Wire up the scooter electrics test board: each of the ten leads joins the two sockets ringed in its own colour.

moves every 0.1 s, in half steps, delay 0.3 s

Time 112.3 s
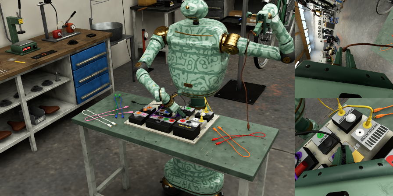C525 R545740691562575525536501407011e483683743 L629612655447531421517595526011e693657704

R498520501
R498522501
R500522500
R500522500
hold
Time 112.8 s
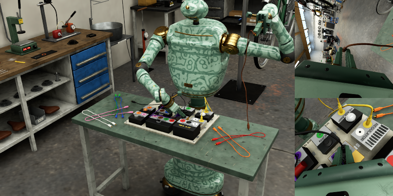C525 R545741691562574525536501407011e484684743 L629612655447531421517595526011e693657704

hold
hold
R498512501
R498506501
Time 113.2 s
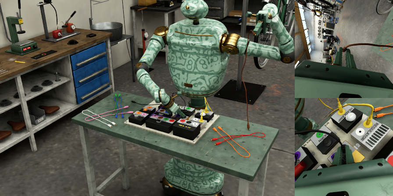C525 R545742691562574525536501407011e484684743 L629612656447531421517595526011e693657704

R498500501
R500496500
hold
hold
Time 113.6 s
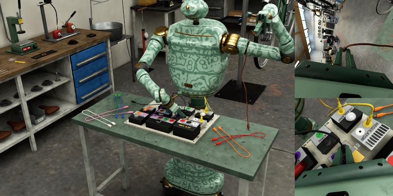C525 R545742691562575525536501407011e483684743 L629612655447531421517595526011e693658704

R498496501500500500510
R498496501500500500509
hold
hold
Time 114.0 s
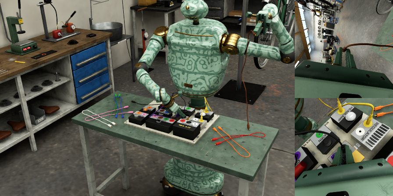C525 R545742691561576524536501407011e483684743 L629612655447531421517595526011e693657704

R496492500 L489500502500502504500
R492478498 L473502503502506511500
R484458494502502503500 L453508504504512517500
R476438489504506509500 L435516502505520523500
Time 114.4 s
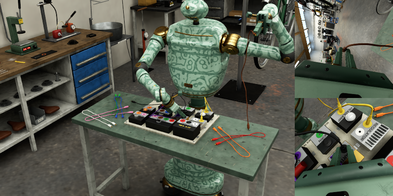C525 R545741691561576524536501407020e483683743 L628612655447531421517595526011e693657704

R471426485506510517520 L430526495505524526500
R466422481509516525500 L431536490506526527500
R462418482511520528500 L432546487506526527500
R459418484512520530500 L435554485507528526500
